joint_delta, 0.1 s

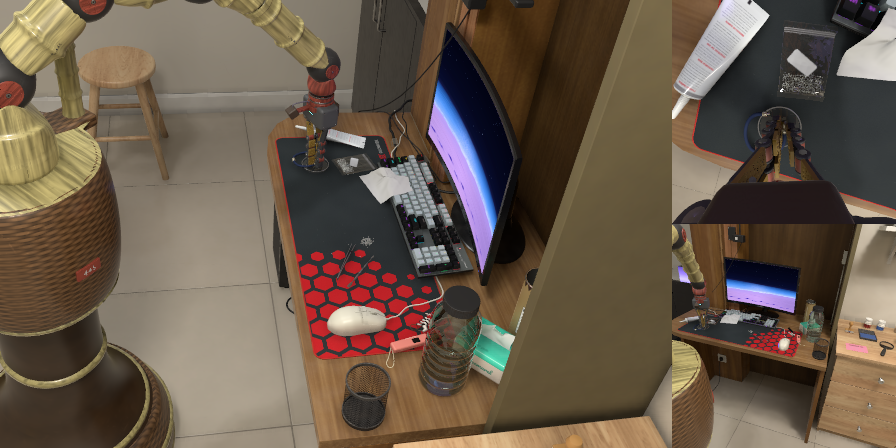R joints -69 51 30 55 0 43 1, 294 676 29, 0 0 -100, 92 -38 0, 7. Torso joints 267. Camera 1196 -675 1193, -40 65 -65, 82 57 7

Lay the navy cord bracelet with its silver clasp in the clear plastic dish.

R501504498496503502497515
